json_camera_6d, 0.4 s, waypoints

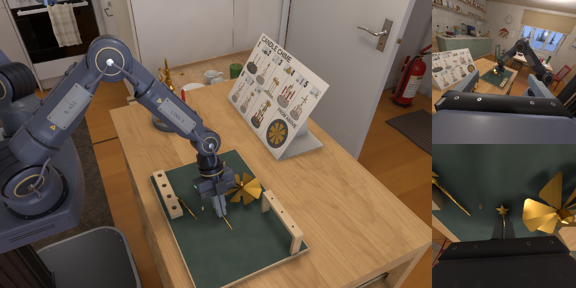R 14 194 987, 19 91 37, 87 -33 35, 3. L -487 -463 1087, 72 52 -46, -68 40 -62, 110. Base. Camera 827, -1 -75 -66
{"right": {"position": [0.014, 0.194, 0.987], "rotation": [-0.444, -0.255, 0.859, 0.874, -0.332, 0.354], "gripper": 0.003}, "left": {"position": [-0.487, -0.463, 1.087], "rotation": [0.140, -0.757, -0.639, -0.680, 0.395, -0.617], "gripper": 0.110}, "base": [0.000, 0.000, 0.000]}

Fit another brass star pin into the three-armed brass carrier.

{"right": {"position": [-0.015, 0.058, 1.008], "rotation": [-0.476, -0.557, 0.681, 0.879, -0.328, 0.347], "gripper": 0.005}, "left": {"position": [-0.487, -0.463, 1.087], "rotation": [0.141, -0.756, -0.639, -0.680, 0.395, -0.617], "gripper": 0.110}, "base": [0.000, 0.000, 0.000]}
